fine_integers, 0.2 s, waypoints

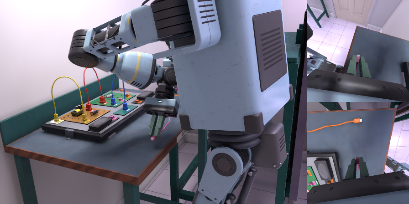R 325 -239 907, -1 2 -100, -93 -37 0, 11. L 154 162 870, -16 68 -72, 97 23 0, 11. Base. Camera -428 916 1307, 58 -75 -32, -80 -60 -4
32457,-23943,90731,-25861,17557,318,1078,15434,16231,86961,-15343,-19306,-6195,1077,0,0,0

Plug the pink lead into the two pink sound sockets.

35206,-21802,93433,-24947,17561,1764,0,18151,15750,91327,-16108,-20259,-5281,0,-6,2,-1
